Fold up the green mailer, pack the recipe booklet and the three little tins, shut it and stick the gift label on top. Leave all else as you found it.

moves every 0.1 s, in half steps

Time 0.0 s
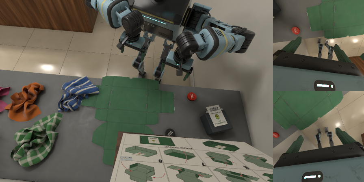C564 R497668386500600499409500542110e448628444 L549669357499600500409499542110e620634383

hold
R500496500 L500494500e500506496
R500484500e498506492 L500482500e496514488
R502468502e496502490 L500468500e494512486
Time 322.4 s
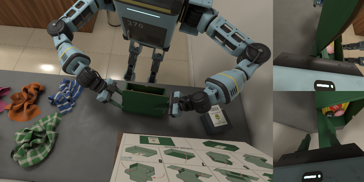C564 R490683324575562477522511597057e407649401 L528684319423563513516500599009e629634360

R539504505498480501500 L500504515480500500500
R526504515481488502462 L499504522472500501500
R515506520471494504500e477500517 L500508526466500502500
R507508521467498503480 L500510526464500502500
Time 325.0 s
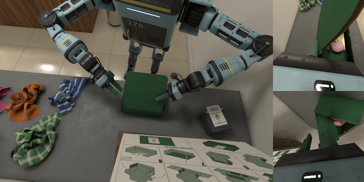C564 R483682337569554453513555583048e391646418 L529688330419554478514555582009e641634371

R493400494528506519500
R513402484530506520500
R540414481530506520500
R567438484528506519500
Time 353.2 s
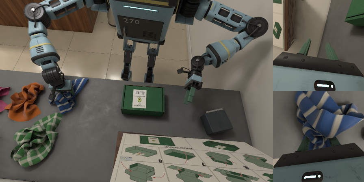C564 R400720350500600500400500494057e378639418 L567681323470522407501597522051e647638407

R500500500500500500490
R500500500500500500490
R500500500500500500490
R500500500500500500490
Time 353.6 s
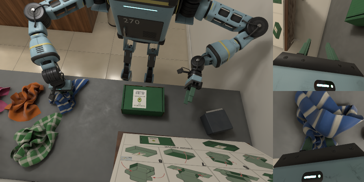C564 R400720350500600500400500494033e378639418 L567681323470522407501597522051e647638407

hold
R500500500500500500497
hold
hold
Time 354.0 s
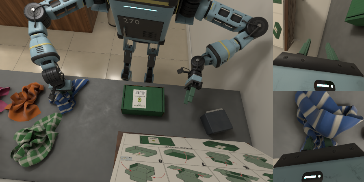C564 R400720350500600500400500494030e378639418 L567681323470522407501597522051e647638407

R510498500500506500500
R527498500500514500500
R539496501500520500500
R543496500500524500500
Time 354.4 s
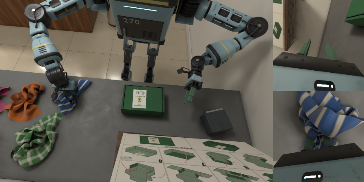C564 R406720350500600500400500505030e379639417 L568681323470522407501597522051e647638407

R543496500500524500500
R543496500500524500500
R533496500500518500540
R516498498500508500540
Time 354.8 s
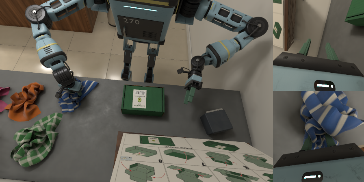C564 R414719350500600500402500520047e381639415 L568681323470522407501597522051e647638407

R504500499500502500540
R500500500500500500531
hold
hold
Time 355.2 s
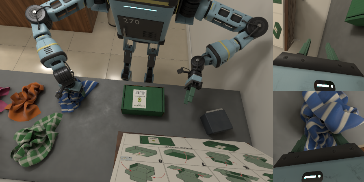C564 R414719350500600500402500520085e381639414 L567681323470522407501597522051e647638407

R500486500
R500462500
R500434500
R502412500e492458510
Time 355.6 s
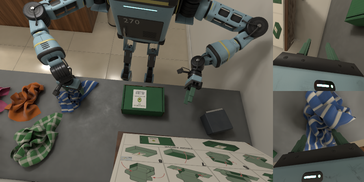C564 R414709350500600500402500520085e380636415 L567681323470522407501597522051e647638407

R504398499e494452510
R503394497e496452509
R504420499
R502462500
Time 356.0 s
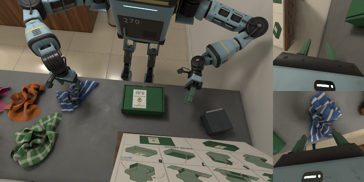C564 R415690350500600500402500519085e379627417 L568681323470522407501597522051e647638407

hold
hold
hold
hold
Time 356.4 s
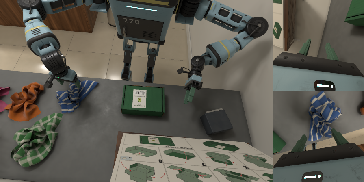C564 R415690350500600500402500520085e379626417 L567681323470522407501597522051e647638407

hold
hold
hold
hold
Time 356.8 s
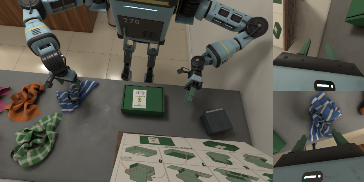C564 R415690350500600500402500520085e379626417 L567681323470522407501597522051e647638407

done
